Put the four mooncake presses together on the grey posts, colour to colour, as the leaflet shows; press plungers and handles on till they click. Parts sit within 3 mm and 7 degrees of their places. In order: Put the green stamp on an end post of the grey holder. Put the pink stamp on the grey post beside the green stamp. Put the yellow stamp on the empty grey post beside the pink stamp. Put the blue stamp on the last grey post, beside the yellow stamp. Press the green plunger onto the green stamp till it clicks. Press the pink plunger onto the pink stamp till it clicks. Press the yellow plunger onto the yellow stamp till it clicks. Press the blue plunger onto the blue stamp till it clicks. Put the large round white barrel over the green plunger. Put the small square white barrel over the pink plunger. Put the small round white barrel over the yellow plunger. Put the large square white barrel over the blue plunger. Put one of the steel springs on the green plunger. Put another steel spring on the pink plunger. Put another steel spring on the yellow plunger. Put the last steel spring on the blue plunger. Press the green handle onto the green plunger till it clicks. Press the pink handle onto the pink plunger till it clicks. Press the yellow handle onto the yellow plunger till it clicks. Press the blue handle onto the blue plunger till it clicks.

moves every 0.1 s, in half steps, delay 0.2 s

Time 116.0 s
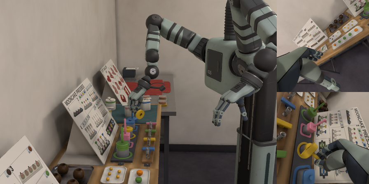C515 R494626637485597517424499435004t512529604i520546606m505546605r492536547e522526691 L567587490499600500597500524080t513510603i518411604m503411605r489410602e586497539

R510490575524530514500e498474422
R511492574524530514500e495482406
R511498574526530513500e492496395
R514506574527530511500e486514395
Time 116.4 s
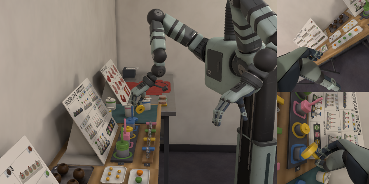C515 R495624653480592535412499452004t512529604i520546606m505546605r492536547e522520678 L567587490499600500597500524080t513510603i518411604m503411605r489410602e586497539

R515512575528530508500e489528392
R517518574528530508500e493536384
R518520573526530507500e502544382
R520520572528530506500e500554405
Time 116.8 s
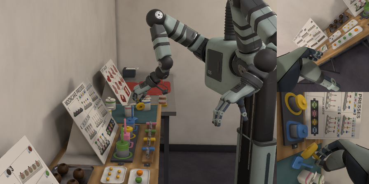C515 R498625668483582555404500472004t512529604i520546606m505546605r492536547e520525656 L567588490500600500597500524080t513510603i518411604m503411605r489410602e586497539

R523522572527530504500
R524524573528530503500
R524526576528530500500
R522526575527528498500e491564474
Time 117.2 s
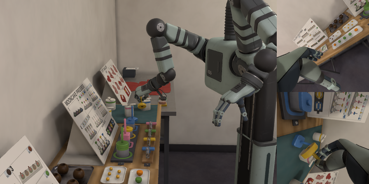C515 R502629684494569572400499492004t512529604i520546606m505546605r492536547e519537642 L567588490499600500597500524080t513510603i518411604m503411605r489410602e586497539

R523526569524528498500
R521526563524526498500
R520532556522522498500
R517538546516518497500
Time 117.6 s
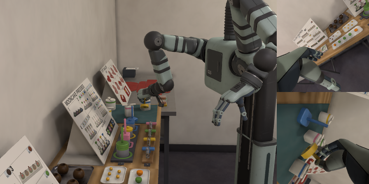C515 R507634699511554583401500513004t512529604i520546606m505546605r492536547e517550639 L567587490499600500597500524080t513510603i518411604m503411605r489410602e586497539

R510538531510512497500
R505530519506506498500
R504518507
hold
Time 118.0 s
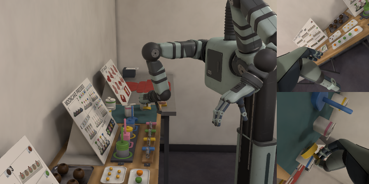C515 R510642707521545587403500524004t512529604i520546606m505546605r492536547e515561641 L567587490499600500597500524080t513510603i518411604m503411605r489410602e586497539

hold
hold
R501508502t502515495m499492496r500501500
R501516502
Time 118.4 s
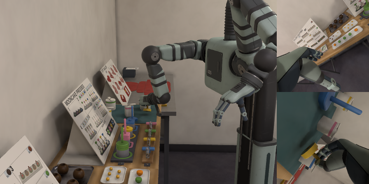C515 R510643707522544587403500525004t512529604i520546606m505546605r492536547e515562641 L567588490499600500597500524080t513510603i518411604m503411605r489410602e586497539

R503516503
R503510503t501512496i499495498m500494497
R501506502t500504499i500498499m500498499
Rt500500499i500501500m500501500
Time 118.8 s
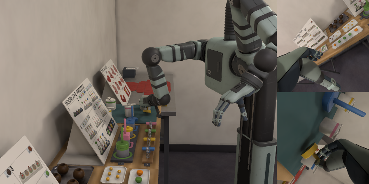C515 R510646707522544587403500524004t512529604i520546606m504546605r492537547e515565641 L567588490499600500597500524080t513510603i518411604m503411605r489410602e586497539

Rt501500500
Rt501500500i500501500m500501500
Rt500499500i500501500m500501500
Rt500498500i500504500m500503500
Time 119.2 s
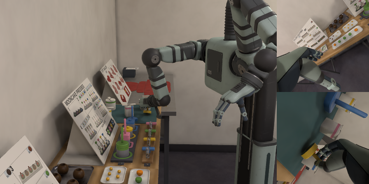C515 R510646707522544587403500524007t512527604i521547606m504547605r492537547e515565641 L567588490499600500597500524080t513510603i518411604m503411605r489410602e586497539

Rt500494500i500508500m500508500r500499502
Rt500492500i499510500m500511500r500499504
Rt501494500m501508500r500499504
Rt501498500r500499505
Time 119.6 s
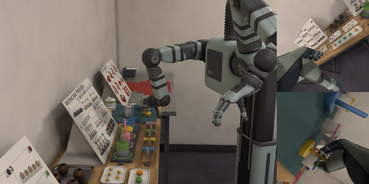C515 R510646707522544587403500524017t512523605i521553605m504552605r492536548e515566641 L567588490499600500597500524080t513510603i518411604m503411605r489410602e586497539

Rr500499504
R501498502r500499504
R501492494
R497484484
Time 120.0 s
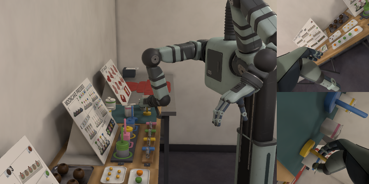C515 R510646707522544587403500524026t513520605i520558606m505558605r492535554e515565641 L567588490499600500597500524080t513510603i518411604m503411605r489410602e586497539

R494474477
R493466472
R494458474
R495458475
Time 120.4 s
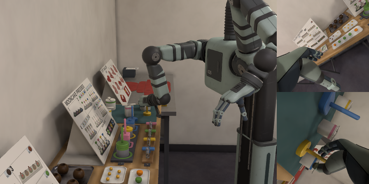C515 R509642703522544587403500524026t513520605i520558606m505558605r492534555e516559639 L567587490499600500597500524080t513510603i518411604m503411605r489410602e586497539

R499472486
hold
hold
hold
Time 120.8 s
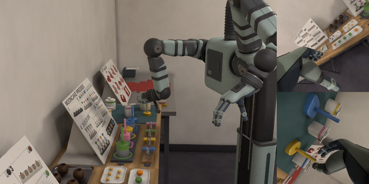C515 R508635699522544587403500524026t513520605i520558606m505558605r492534555e517553637 L567588490499600500597500524080t513510603i518411604m503411605r489410602e586497539

hold
R500490503496506501500
R501478504491510502500t500499500i500501500m500501500
R499470506487516506500t500495500i500505500m500505500
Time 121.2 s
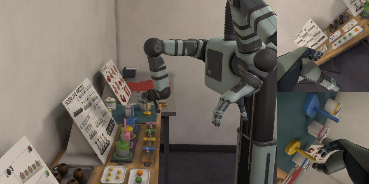C515 R508635699523545586403500526026t513520605i520558606m505558605r492534555e517552637 L567588490499600500597500524080t513510603i518411604m503411605r489410602e586497539

R501470507481520508500t500492500i500508500m500508500
R501470507476526509500t500490500i500510500m500510500
R501474507475528510500t500489500i500511500m500511500
R501476507476528512500t500491500i500509500m500509500
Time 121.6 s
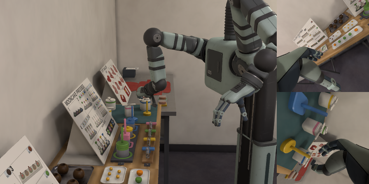C515 R508629699532557576408499539041t513513605i520566606m505566605r492534555e517538645 L567588490499600500597500524080t513510603i518411604m503411605r489410602e586497539

R502480509477528513500
R502482509477528513500
R502484509477528516500
R502486509478528518500
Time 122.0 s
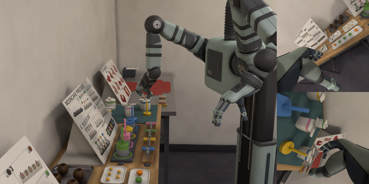C515 R508625700540571558418500557058t513504605i520575606m506575605r492534555e519526657 L567588490499600500597500524080t513510603i518411604m503411605r489410602e586497539

R503490510478528518500
R503492510481528518500
R503492510482528520500e514480555
R504494507484526521500
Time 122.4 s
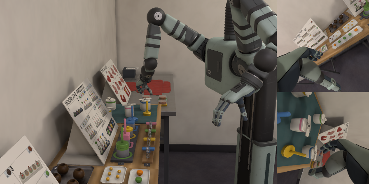C515 R508624701539584538431500572059t513504605i520575606m506575605r492534555e523519668 L567587490499600500597500524080t513510603i518411604m503411605r489410602e586497539

R504496507484526521500
R505498509484528521500
R506500508485528523500
R505502506486528524500
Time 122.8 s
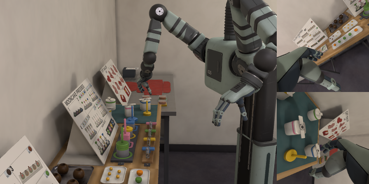C515 R509623702532593520446500584059t513504605i520575606m506575605r492534555e526516678 L567587490499600500597500524080t513510603i518411604m503411605r489410602e586497539

R505502506489528524500
R505504506489528524500
R505506506490528526500
R505508506493528526500
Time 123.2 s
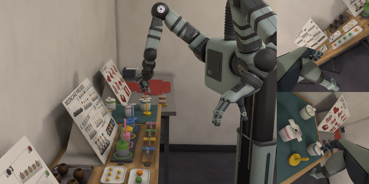C515 R509624703518598506464500593059t513504605i520575606m506575605r492534555e528514685 L567587490499600500597500524080t513510603i518411604m503411605r489410602e586497539

R508508506495528525500
R508510506495528525500
R507510505496526527500
R507514505497526528500
